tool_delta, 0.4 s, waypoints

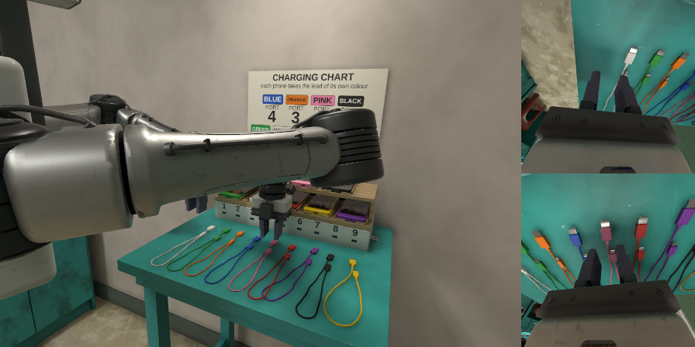R 39 336 698, 2 100 3, 92 -1 -40, 27. L -183 308 798, 0 100 3, 90 1 -43, 27. Base. Camera 383, 1 24 97, 100 -3 0

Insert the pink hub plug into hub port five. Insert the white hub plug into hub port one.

R505499505501500500500 L502540534500501499500 B500500500
